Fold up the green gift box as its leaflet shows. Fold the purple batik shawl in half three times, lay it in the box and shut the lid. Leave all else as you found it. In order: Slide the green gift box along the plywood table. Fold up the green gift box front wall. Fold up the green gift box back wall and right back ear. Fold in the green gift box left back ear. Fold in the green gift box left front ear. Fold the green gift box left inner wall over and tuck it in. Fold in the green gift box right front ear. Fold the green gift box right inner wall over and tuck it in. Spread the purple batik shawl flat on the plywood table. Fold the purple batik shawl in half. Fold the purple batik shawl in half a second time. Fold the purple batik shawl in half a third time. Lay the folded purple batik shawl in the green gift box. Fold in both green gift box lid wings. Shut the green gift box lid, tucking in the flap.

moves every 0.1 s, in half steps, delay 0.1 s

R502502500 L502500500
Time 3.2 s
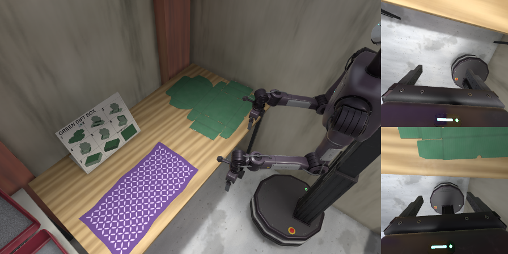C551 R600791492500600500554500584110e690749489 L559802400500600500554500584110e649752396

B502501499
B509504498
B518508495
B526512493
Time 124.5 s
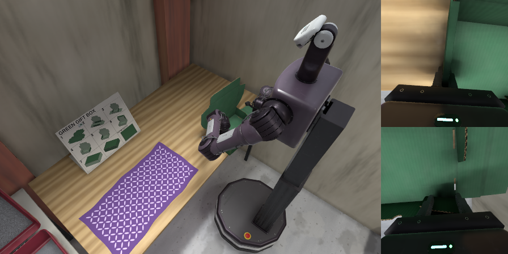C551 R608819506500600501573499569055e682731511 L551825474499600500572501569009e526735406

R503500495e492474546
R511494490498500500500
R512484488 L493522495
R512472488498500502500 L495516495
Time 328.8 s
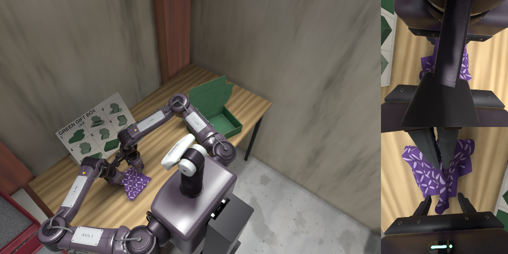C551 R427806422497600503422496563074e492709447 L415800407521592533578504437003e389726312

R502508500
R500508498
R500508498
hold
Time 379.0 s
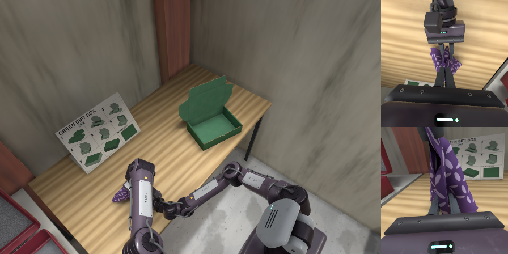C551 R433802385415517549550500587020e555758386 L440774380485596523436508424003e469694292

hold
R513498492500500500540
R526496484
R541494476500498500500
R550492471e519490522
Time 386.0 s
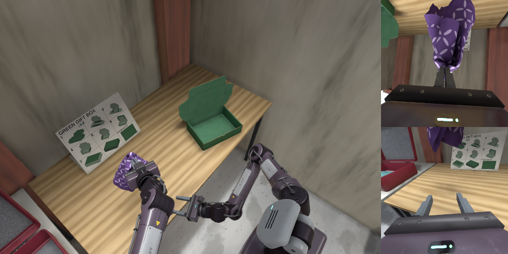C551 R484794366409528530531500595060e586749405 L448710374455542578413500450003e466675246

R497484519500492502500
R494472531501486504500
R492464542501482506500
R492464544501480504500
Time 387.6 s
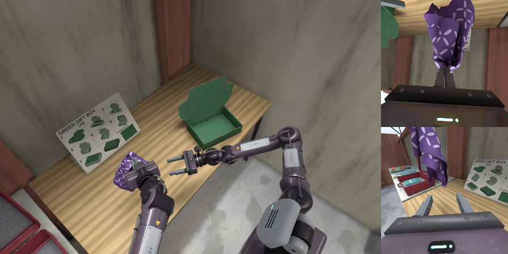C551 R477765400403514481481500598060e613723409 L448710374455542578413500450003e466675246

R500496500500498500500
hold
hold
R499504490500504502485
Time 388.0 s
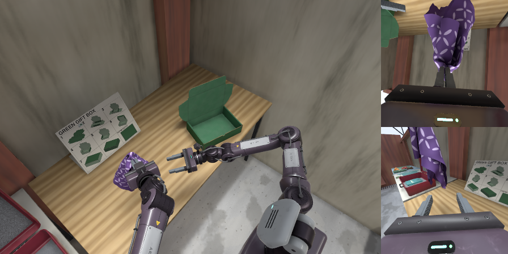C551 R476764401403514480479500598060e613722410 L448710374455542578413500450003e466675246

R495508478501506504500e488500504
R491510467499510504500
R486512459499512506500
R482514456499512506500
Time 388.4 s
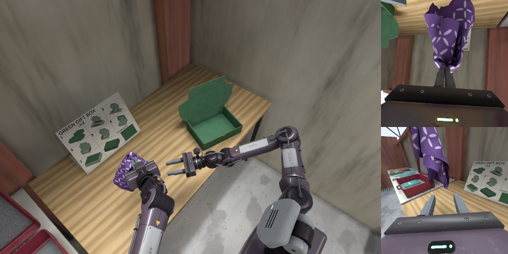C551 R474766395402511486486500599045e610724410 L448710374455542578413500450003e466675246

R480512456501512506500
R478510457501512504500
R476510457499512504500
R474508459501510504500e450518501
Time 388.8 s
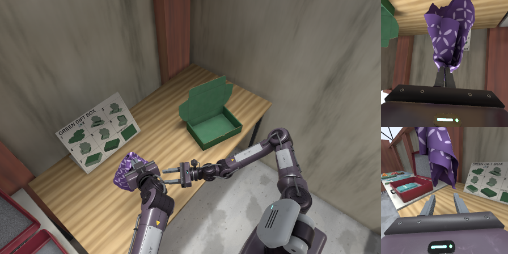C551 R469768386400507495495500600045e602729411 L448710374455542578413500450003e466675246

R472508461500508502500e452510501
R467506464500508502500
R463504467500506502500
R462502471500506502500
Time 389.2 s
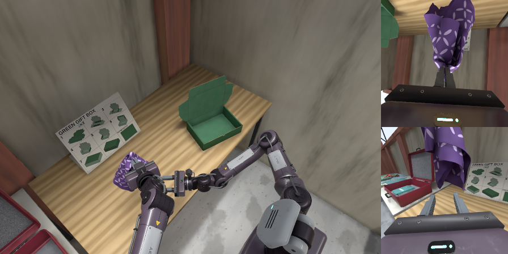C551 R461769378400506501501500600045e591732410 L448710374455542578414500450003e466675246

R460504473500506502500
R457504478e450508491
R455502482e448504489
R454500486
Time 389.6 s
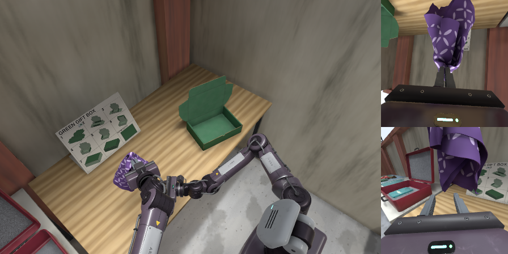C551 R453770374400505504504500600045e582735408 L448710374455542578414500450003e466675246

R454500490
R455500496
R454500500
R452500505
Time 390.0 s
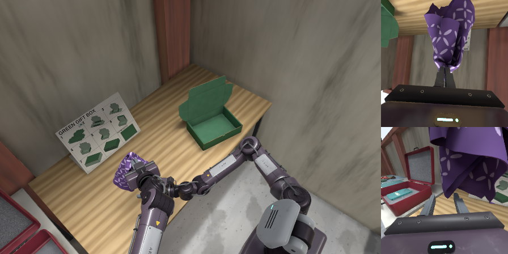C551 R442770372400505504504500600045e573736406 L448710374455542578414500450003e466675246

R454500506e462498485
R465500507
R477500505
R490500503
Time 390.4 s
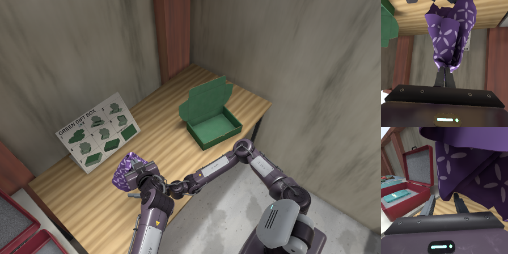C551 R432770374400505504504500600045e565736402 L448710374455542578413500450003e466675246

hold
R502500498
hold
hold
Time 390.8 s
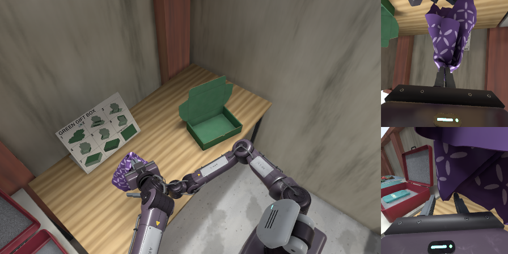C551 R432769374400505504504500600045e564736402 L448710374455542578413500450003e466675246

hold
hold
hold
hold
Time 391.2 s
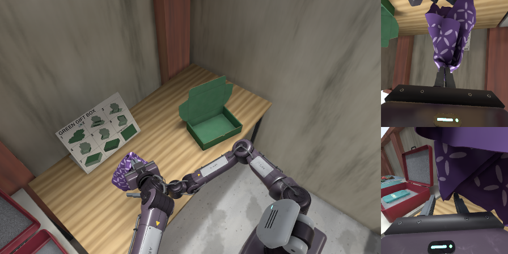C551 R432769374400505504504500600045e564736402 L448710374455542578413500450003e466675246

hold
hold
hold
hold
hold
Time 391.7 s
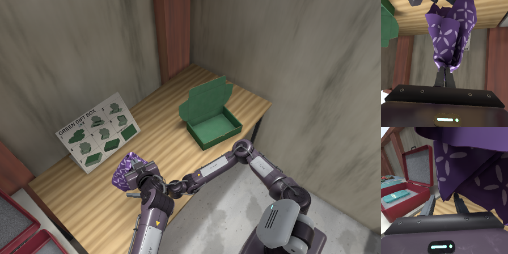C551 R432769374400505504504500600045e564736402 L448710374455542578413500450003e466675246

hold
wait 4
R502500500500500500540
hold
hold
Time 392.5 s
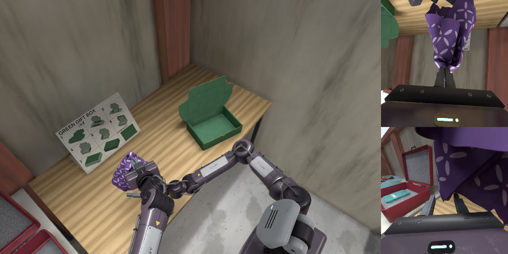C551 R432769374400505504504500600045e564736402 L448710374455542578413500450003e466675246

hold
hold
hold
hold
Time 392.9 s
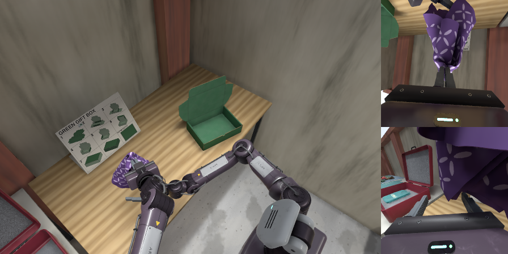C551 R432769374400505504504500600085e564736402 L448710374455542578413500450003e466675246

R500498500
R498494500
R498492500
R498492500
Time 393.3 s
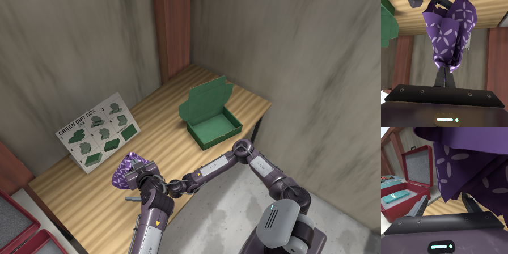C551 R431769374400505504504500600085e564736402 L448710374455542578413500450003e466675246

R498492500
R498494500
hold
hold
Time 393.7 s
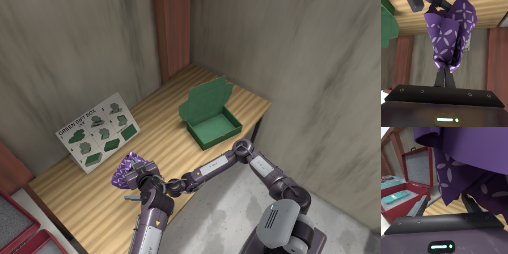C551 R430767374400505504504500600085e564735402 L448710374455542578413500450003e466675246

hold
hold
hold
hold
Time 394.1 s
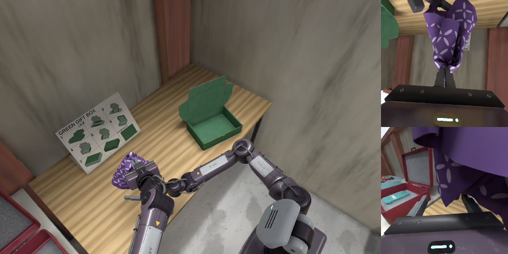C551 R430767374400505504504500600085e564735402 L448710374455542578413500450003e466675246

hold
R510502499
R518502498
R526502496
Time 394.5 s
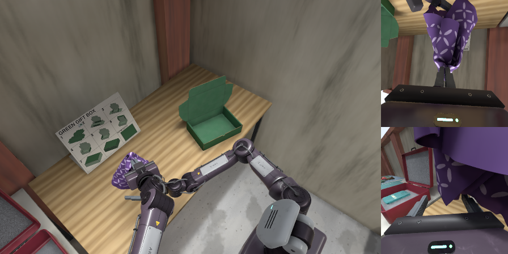C551 R432767374400505503503500600085e565735402 L448710374455542578413500450003e466675246

R532502496
R534504495
R532504496e521492509
R527504494
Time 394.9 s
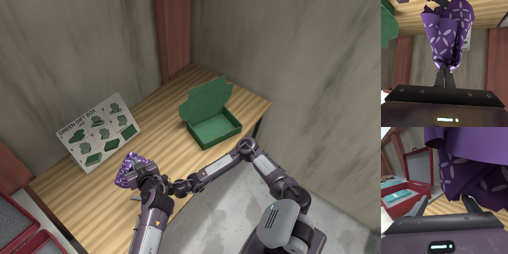C551 R439768373400505504504500600085e570735405 L448710374455542578413500450003e466675246

R520502497500500500500
R510502499
hold
hold
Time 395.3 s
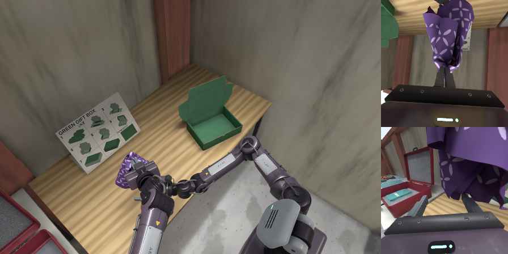C551 R441768373400505504504500600085e572735406 L448710374455542578413500450003e466675246

hold
R502500498
hold
hold
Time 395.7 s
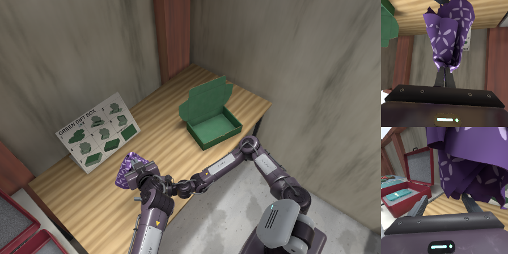C551 R441768373400505504504500600085e572735406 L448710374455542578413500450003e466675246

hold
hold
hold
hold
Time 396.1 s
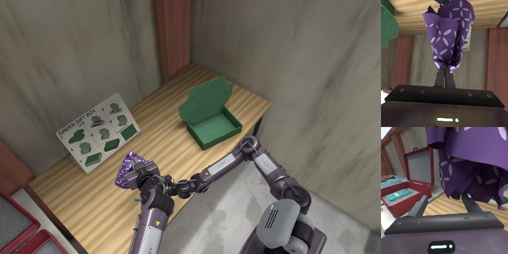C551 R441768373400505504504500600085e572735406 L448710374455542578413500450003e466675246

hold
hold
hold
hold
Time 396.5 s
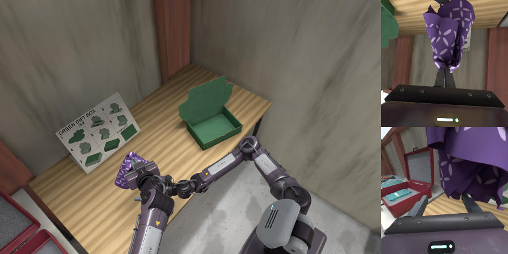C551 R441768373400505504504500600085e572735406 L448710374455542578413500450003e466675246

hold
R514502498500500500460
R528504498500500500460
R542506500500498500460
R551508503
